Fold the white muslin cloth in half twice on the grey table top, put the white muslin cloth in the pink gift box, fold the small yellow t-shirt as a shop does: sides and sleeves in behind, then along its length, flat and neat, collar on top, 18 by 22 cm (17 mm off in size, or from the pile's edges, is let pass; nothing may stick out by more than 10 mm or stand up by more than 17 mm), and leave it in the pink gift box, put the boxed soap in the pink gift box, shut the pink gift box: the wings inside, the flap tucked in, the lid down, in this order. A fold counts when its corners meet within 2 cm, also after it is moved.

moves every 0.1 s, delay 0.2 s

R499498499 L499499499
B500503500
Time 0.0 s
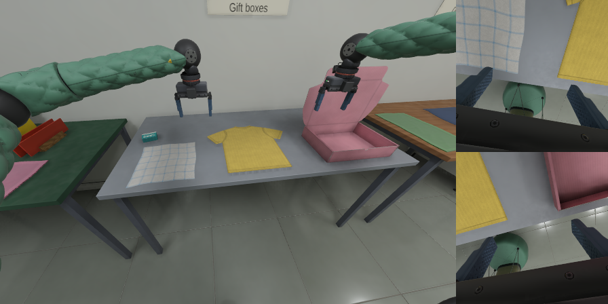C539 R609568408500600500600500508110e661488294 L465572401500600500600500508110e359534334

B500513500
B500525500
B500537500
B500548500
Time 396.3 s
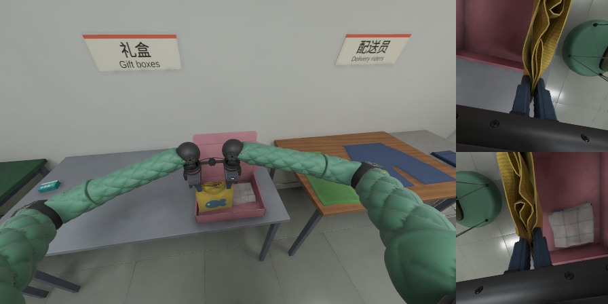C539 R499648366491600498488500599006e627606342 L466648362509600501512500401007e350617307

R499518498 L499519498
R498518501499500500500 L499518501498500500500
R498517505497500500500 L498516505497500500500
R498515509496500500500 L498515509496500499500
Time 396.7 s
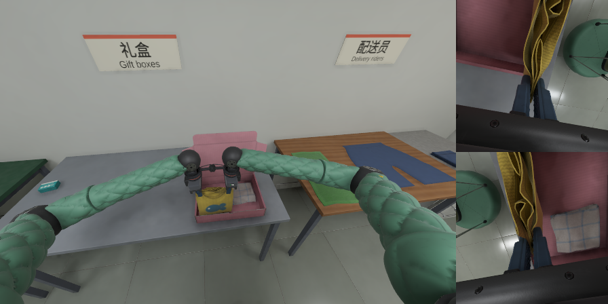C539 R499655366491600499488500599006e627609340 L466656362509600501512500401007e350619305

R498514511496501500500 L498514511496500499500
R498513512496500499500 L498513513496500500500
R499512513497500499500 L498512513497500500500
R499512514497500500500 L499512513497500500500
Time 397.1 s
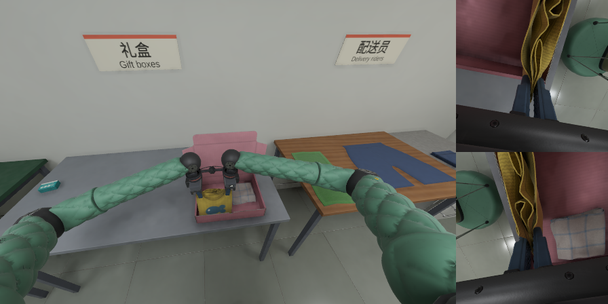C539 R498663369492599494488505599006e624612340 L465663365509599496512494401007e351622305

R499513513497500500500 L499512513497500499500
R499512513497500500500 L499512513
R499512513 L498512513498500500500
R499512514499500500500 L499513513498500500500
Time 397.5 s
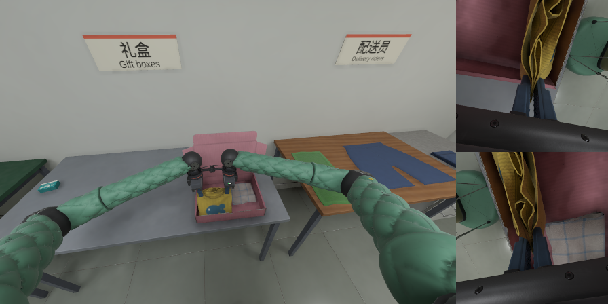C539 R497669376492599488488511599006e620614341 L464669372510599490512489401007e354623307

R499513513498500499500e488502506 L499512513
R499510510 L500510510499500500500
R499505506 L499505506
R500501502 L500501502
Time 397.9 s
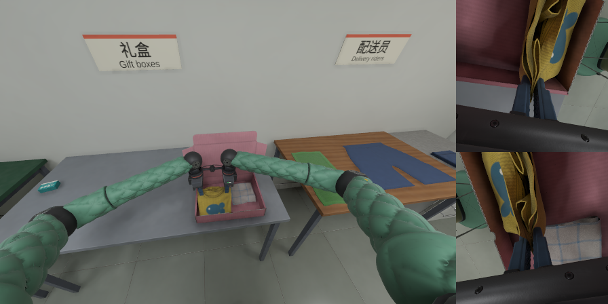C539 R497675382493599485488514598006e617615342 L463675378510599488512487402007e357625308

hold
hold
hold
L500499499
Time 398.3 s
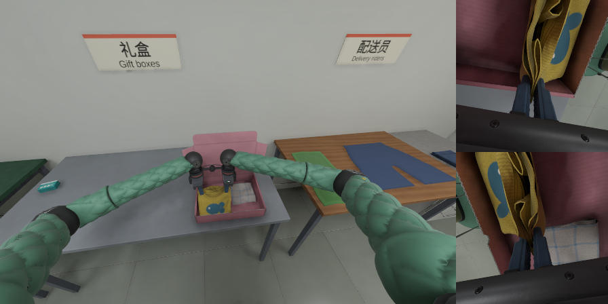C539 R496676383493599485488514598006e617615342 L463676379510599488512486402007e358625308

hold
R501499499 L501499499
R502499499
hold
R501498499
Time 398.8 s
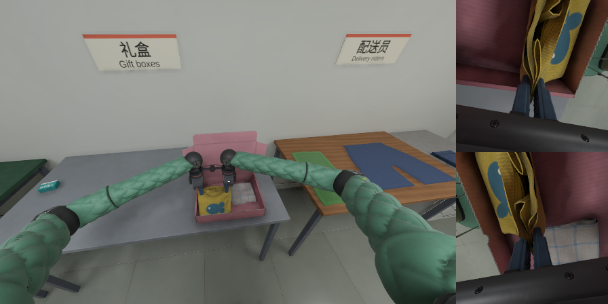C539 R497676383493599486488514598006e617615342 L464676379510599488512487402007e358625308

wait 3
L500499500
R500501503 L500500503
R500503508501500500500 L500502507501500500500
R499505512 L499505512
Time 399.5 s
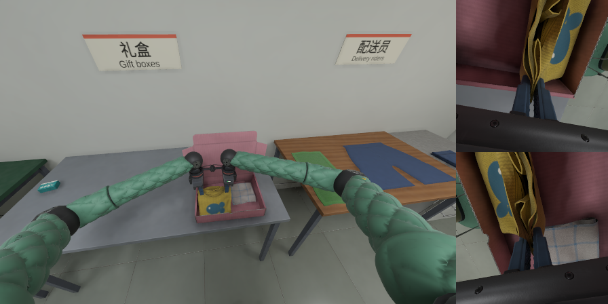C539 R497676383493599486488514598006e617615342 L463676379510599488512487402007e358625309

R498507514502500501500 L499508515502500500500
R498509515503500501500 L499509515503500500500
R499509515503500500500 L499509514503500501500
R499509515503500500500 L498509514503500501500
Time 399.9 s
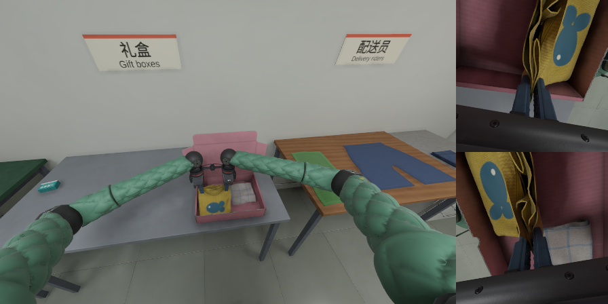C539 R496679388493599487488512599006e615615343 L463679384510599489512488401007e359625310

R498509514503500500500 L498509514503500500500
R499511514504500501500 L498511514504500500500
R498511513504500501500 L499511514504500501500
R499512512504500500500 L499511513504500501500
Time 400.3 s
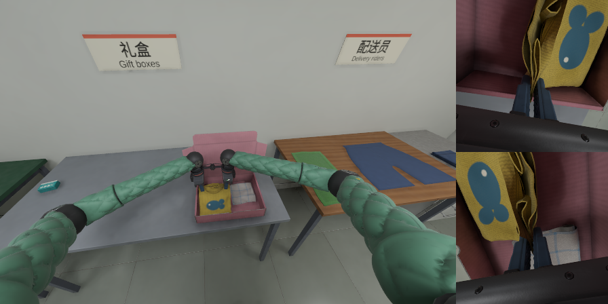C539 R495684395492599492488507599006e612617343 L462684391510599494512493401007e362626311

R499511512504500500500 L499511512504500500500
R500509509503500500500 L499509508503500500500
R500506505502500500500 L500505505502500500500
R499502502 L500501503
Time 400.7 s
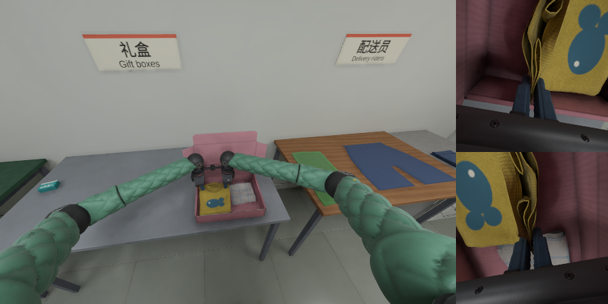C539 R495689400492600497488502599006e611618344 L461689396509600499512498401007e363627311

R500499500501500501500 L500499501501500500500
hold
hold
hold
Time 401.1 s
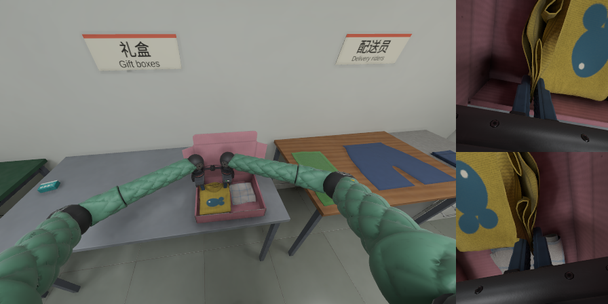C539 R494691402491600499488500599006e610619343 L461691398509600501512500401007e364628311

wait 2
R501499499501500500500 L500499499501500501500
R501500500502500500509 L500499500502500501509
R500500501503500500500 L501499501504500500500
R499499502505500500520 L500499502505500500511
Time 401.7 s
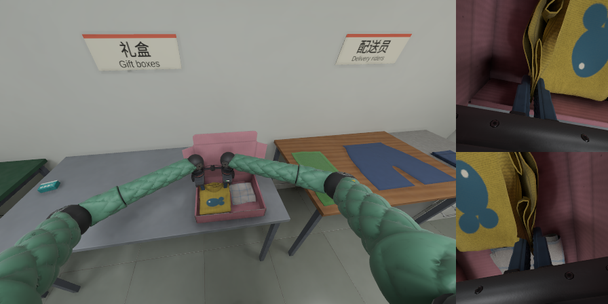C539 R495691402491600500488499599006e611619343 L461691398508600502512501401007e363628311

R499498503506500501500 L500499503506500501500
R500498504507500501510 L500499504507500501510e501498502
R500499505508500501500 L500499504508500501500
R499498505508500501510 L500498505508500501510
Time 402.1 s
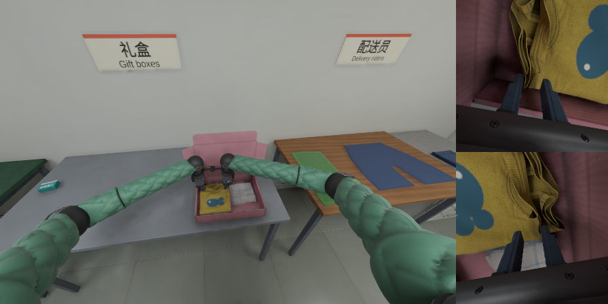C539 R494691403491599506488493599026e611619343 L461691399508599508512507401026e363628310

R500497505508500501500 L500497505508500501500
R500496505509500501510e500499501 L499496505508500501510
R500495505509500501500 L499495505509500501500
R500494505508500501504 L500494505508500501504
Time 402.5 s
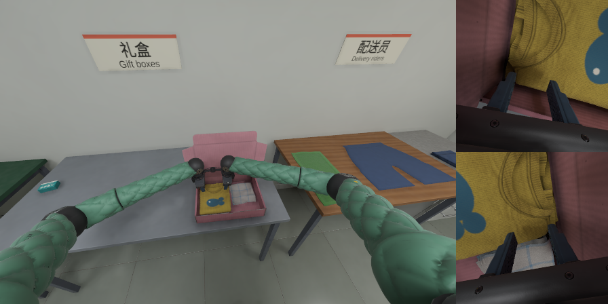C539 R494691406489598517488482598046e613619342 L461691402506598519511518402046e361628309

R500495504506500501500 L500494504506500501500
R500496502504500501500 L500496502504500500500
R500497501 L500498501
L500498500501500500500
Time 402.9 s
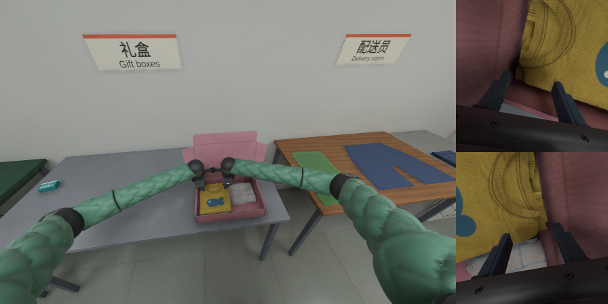C539 R494689408488595528488471595060e615619341 L461689404505595530511529405060e360627308

L501498499
hold
hold
hold
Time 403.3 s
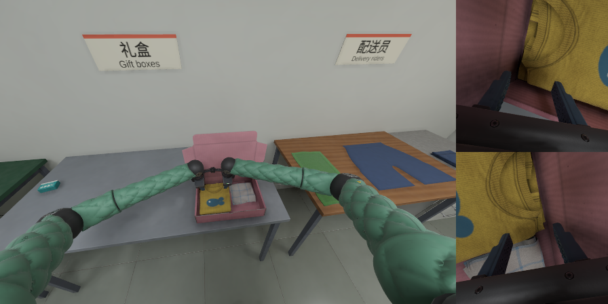C539 R494689409487595529488469595060e615619341 L460689404505595532511531406060e359628308

hold
L501498499
R500498498
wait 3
R501492493499500500506 L501491492498500500506
R502484486497500499517 L502483486496500500517
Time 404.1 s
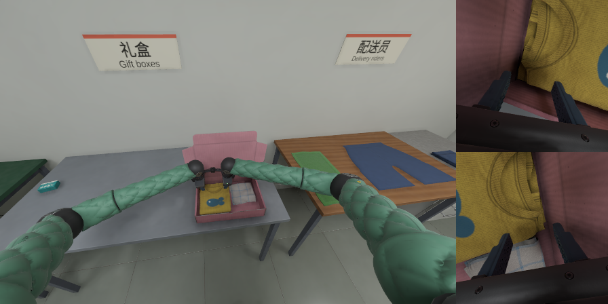C539 R494689408487595529488470595060e615619341 L461689404505595531511531406060e359628308

R503474480494500499500 L503475480494500500500
R503470477493500499510 L503470477493500499517
R504468477492500499500 L502467477492500499500
R504466477491500499509 L502466477492500499509
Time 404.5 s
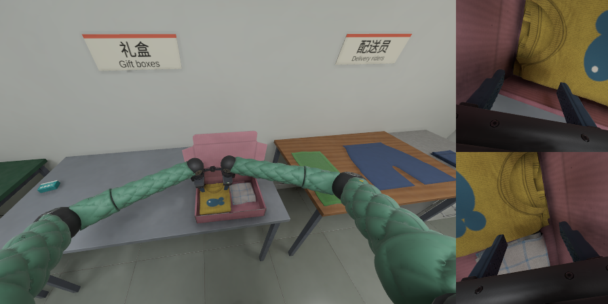C539 R494681402488596524488475596086e618616342 L461682398505597526511525404086e357625308

R505465479491500499500 L501466478491500499500
R505466480491500499504e502485506 L500466480491500499504
R505472485493500499500 L500472485493500499500
R504480491495500499500 L500481489495500500500
